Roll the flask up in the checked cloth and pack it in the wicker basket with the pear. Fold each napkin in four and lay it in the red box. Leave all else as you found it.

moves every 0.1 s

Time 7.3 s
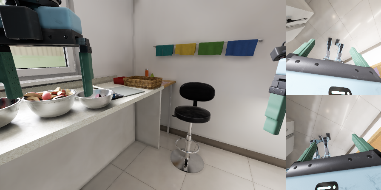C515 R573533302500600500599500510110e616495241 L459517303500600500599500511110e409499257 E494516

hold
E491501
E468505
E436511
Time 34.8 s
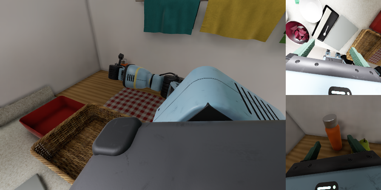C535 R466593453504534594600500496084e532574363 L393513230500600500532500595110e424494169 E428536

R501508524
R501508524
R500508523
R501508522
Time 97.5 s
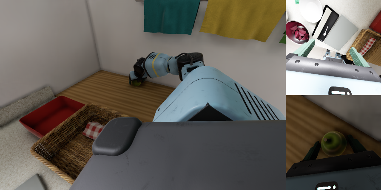C535 R488618451482582555595500531085e546552365 L393513230500600500532500595110e424494169 E428536

R500500500500500500497
hold
R500500500500500500497
hold
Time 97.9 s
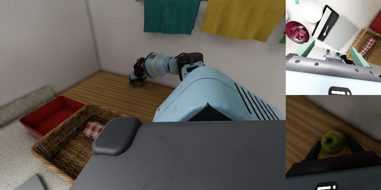C535 R488618451482582555595500531080e546552365 L393513230500600500532500595110e424494169 E428536

R500500500500500500497
hold
R500500500500500500497
hold
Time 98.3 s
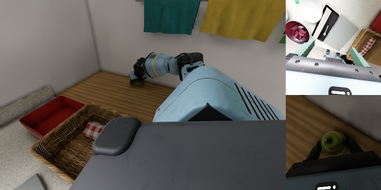C535 R488618451482582555595500531074e546552365 L393513230500600500532500595110e424494169 E428536

R500500500500500500497
hold
R500500500500500500497
hold
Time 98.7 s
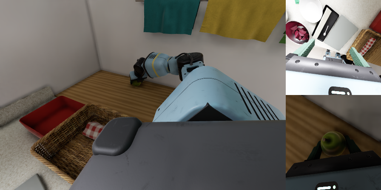C535 R488618451482582555595500531068e546552365 L393513230500600500532500595110e424494169 E428536

R500500500500500500497
hold
hold
R500500500500500500497
hold
R500500500500500500497
hold
R500500500500500500497
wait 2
R500497499
R501494498
R502487497
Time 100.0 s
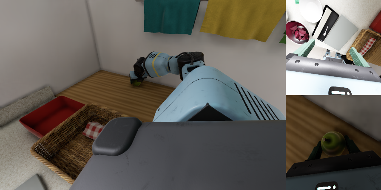C535 R488617451482582555595500531066e547551365 L393513230500600500532500595110e424494169 E428536

R502482495
R502476492
R500474489
R498470485499499500500
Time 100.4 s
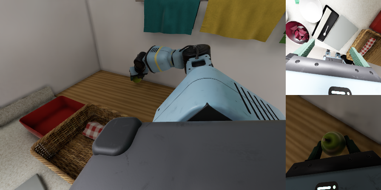C535 R489609448482582555595500531066e550543363 L393513230500600500532500595110e424494169 E428536

R496468481499498500500
R494466477500497500500
R493467473500497500500
R491469471500496501500
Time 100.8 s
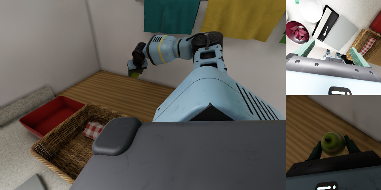C535 R487595439480582554594500534066e556532360 L393513230500600500532500595110e424494169 E428536

R489472470500495500500
R488477469500495500500
R488483469500495500500
R488489470500495500500e507494495
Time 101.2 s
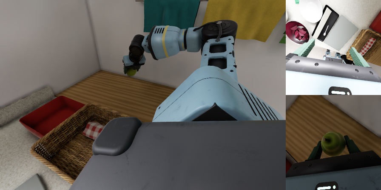C535 R481583424476582552591500541066e560524356 L393513230500600500532500595110e424494169 E428536

R487493470499495500500
R486494469499494500500
R486495467500493500500
R485495466500493500500
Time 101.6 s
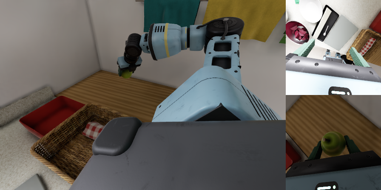C535 R475581410472582550587500549066e562523355 L393513230500600500532500595110e424494169 E428536

R484495465500493501500
R484496464500492501500
R484497463500492500500
R483497463499492500500
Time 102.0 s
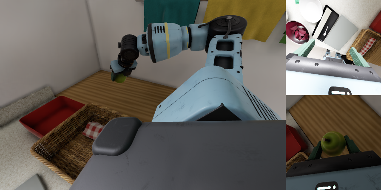C535 R468579394466582547581500559066e562522354 L393513230500600500532500595110e424494169 E428536

R482497463499491500500
R482497463500491500500
R482498463500492500500
R483499463500493500500
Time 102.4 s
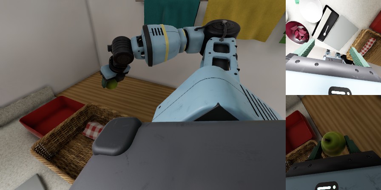C535 R460578378460582542572500569066e558525357 L393513230500600500532500595110e424494169 E428536

R482499463500493500500
R481499464500492500500
R482500465500493500500
R484501469499495500500e467567515
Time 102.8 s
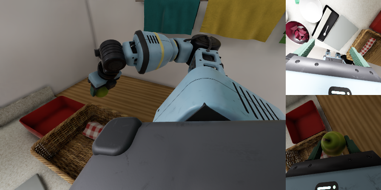C535 R453578364457582538565500576066e550539363 L393513230500600500532500595110e424494169 E428536

R486502472499496500500e463566509
R485501472500495501500e463548503
R482503465500494500500e456540500
R479504458500494500500e447537496
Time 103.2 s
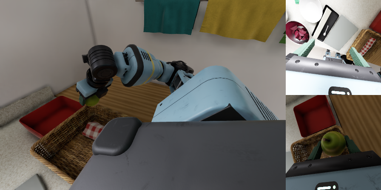C535 R445579348453582533559501581066e533563366 L393513230500600500532500595110e424494169 E428536

R478504456501494500500e449524494
R479506459500494500500e457510494
R482507463500494500500e465502495
R485508468500495500500e471499495
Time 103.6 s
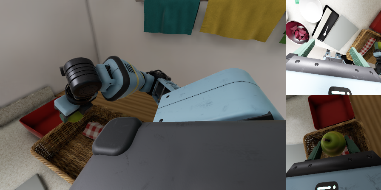C535 R436582331451582529551500586066e513570363 L393513230500600500532500595110e424494169 E428536

R488508476500496500500e480499496
R492510483499497500500
R496512491499498500500
R498513496
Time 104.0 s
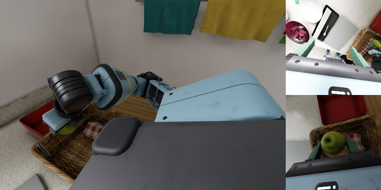C535 R432586323449582527547500588066e506571362 L393513230500600500532500595110e424494169 E428536

R499517498500499500500
R499520499
R500524499500499500500
R500527499
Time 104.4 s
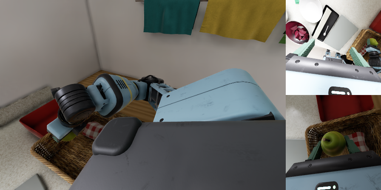C535 R431595322449582526546500589066e509575361 L393513230500600500532500595110e424494169 E428536

R499529500
R499530500
R499526500
R500521500
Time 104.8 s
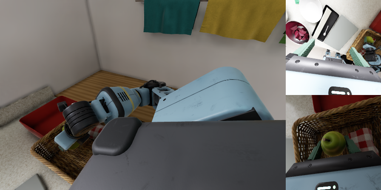C535 R431608322449582526546500589066e513580360 L393513230500600500532500595110e424494169 E428536

R500515500
R500510500
R500507500
R500506500
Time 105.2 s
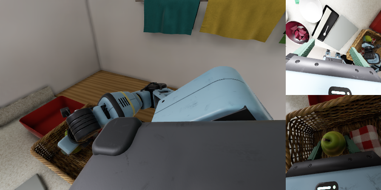C535 R430613322449582526546500589066e514582360 L393513230500600500532500595110e424494169 E428536

R500506500
R500506499
R500505499
R500503500
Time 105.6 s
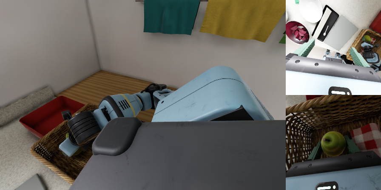C535 R430616322449582526546500589066e515583359 L393513230500600500532500595110e424494169 E428536

hold
hold
R501500500
hold
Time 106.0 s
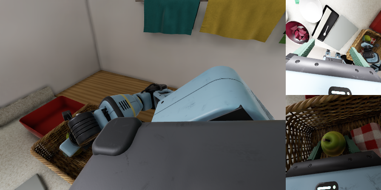C535 R430617322449582526546500589066e515583359 L393513230500600500532500595110e424494169 E428536

R500500500500500500508
hold
hold
hold
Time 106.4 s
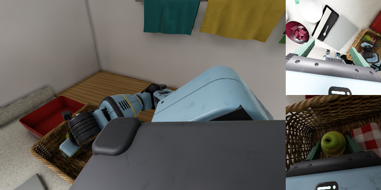C535 R430617322449582526546500589074e515583359 L393513230500600500532500595110e424494169 E428536

R500500500500500500508
hold
hold
R500499500
R500496500
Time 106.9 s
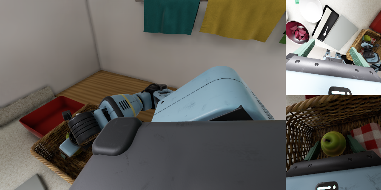C535 R430616322449582526546500589082e515583359 L393513230500600500532500595110e424494169 E428536

R500491500
R501486500500500500503
R501482500500500499500
R502479500499500498500
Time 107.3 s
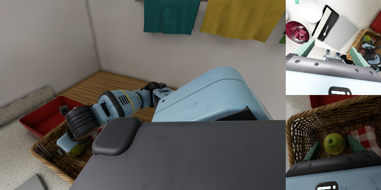C535 R431610322450583526546500589085e514581360 L393513230500600500532500595110e424494169 E428536

R502478500499500498500
R502477501499500498500
R503476500498499497500
R505475500498499495495
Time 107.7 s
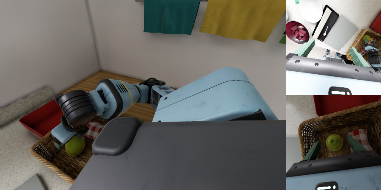C535 R432599322453585523545501589085e511577361 L393513230500600500532500595110e424494169 E428536

R508475501497499493500
R512474501495498490492e492481504
R515473502494497486500e494472507
R518472502494497484496e495467507
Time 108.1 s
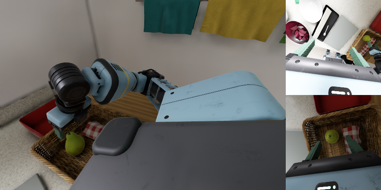C535 R437589322465592516542500591076e508569363 L393513230500600500532500595110e424494169 E428536

R518472500493496484500e496467505
R517472499493496485495e495470503
R515471499494497487500e495471502
R512471497496497489491e493472500
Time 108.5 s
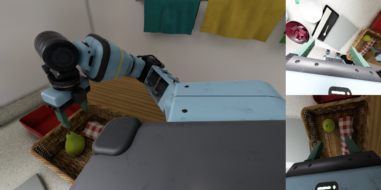C535 R445574322487599504537501593061e506555364 L393513230500600500532500595110e424494169 E428536

R508470494497497491500e489472497
R504470491497497492494e488472496
R502473490498498494500e488475495
R500477489499499496500e489479495
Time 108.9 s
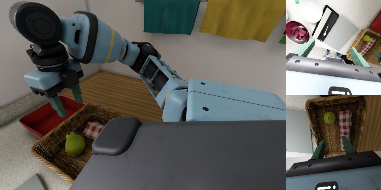C535 R447563319497600501534500594052e501543363 L393513230500600500532500595110e424494169 E428536

R499484492499499497500e492485496
R499490495e495490497
R500495497
R500498499500500500497
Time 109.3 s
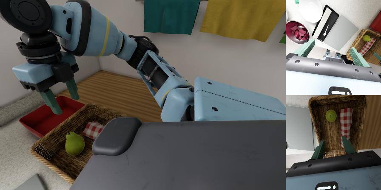C535 R447558316500600500533500594052e498538361 L393513230500600500532500595110e424494169 E428536

hold
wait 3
E504499
E516498
E537496
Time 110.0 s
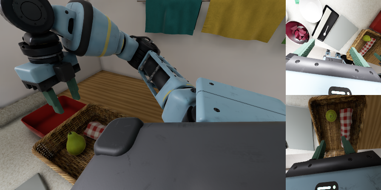C535 R448558316500600500534500594049e500538361 L393513231500600500533500595110e423494169 E429536

E562494
E587491
E611489
E632487
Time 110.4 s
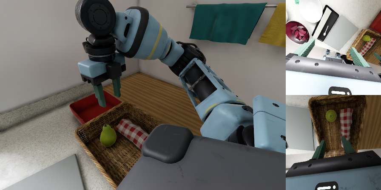C533 R481559328500600500564500577049e545539353 L401514266500600500563500578110e408495198 E448534

E649486
E662484
E671483
E677482
